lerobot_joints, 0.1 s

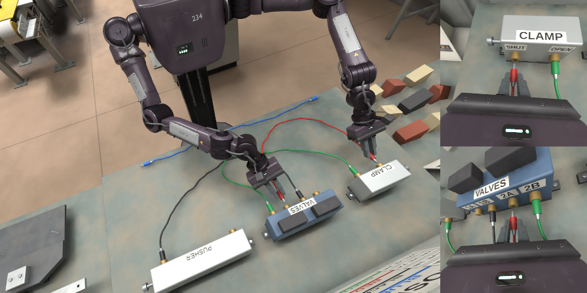R joints 45 1 -41 65 -29 -53 -99, 692 76 59, 60 30 -74, 0 -93 -37, 14. L joints 96 56 -122 72 -29 -6 -72, 690 443 59, 63 7 -78, 0 -100 -9, 14. Torso joints 741. Base. Camera 893 -139 783, -53 12 -84, 37 92 -10
{"right_j1.pos": 44.9, "right_j2.pos": 0.9, "right_j3.pos": -41.1, "right_j4.pos": 64.9, "right_j5.pos": -29.1, "right_j6.pos": -52.7, "right_j7.pos": -99.2, "right_grip.pos": 13, "left_j1.pos": 95.8, "left_j2.pos": 56.4, "left_j3.pos": -121.9, "left_j4.pos": 72.4, "left_j5.pos": -29.2, "left_j6.pos": -6.0, "left_j7.pos": -72.4, "left_grip.pos": 13, "t1.pos": 740.9, "forward.pos": 0.0, "left.pos": 0.0, "turn_left.pos": 0.0}

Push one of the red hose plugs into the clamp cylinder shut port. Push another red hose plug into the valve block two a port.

{"right_j1.pos": 45.1, "right_j2.pos": 0.8, "right_j3.pos": -41.0, "right_j4.pos": 64.6, "right_j5.pos": -29.2, "right_j6.pos": -52.6, "right_j7.pos": -99.2, "right_grip.pos": 0, "left_j1.pos": 95.7, "left_j2.pos": 56.2, "left_j3.pos": -121.9, "left_j4.pos": 72.2, "left_j5.pos": -29.2, "left_j6.pos": -5.9, "left_j7.pos": -72.4, "left_grip.pos": 0, "t1.pos": 740.9, "forward.pos": -0.1, "left.pos": 0.0, "turn_left.pos": 0.0}
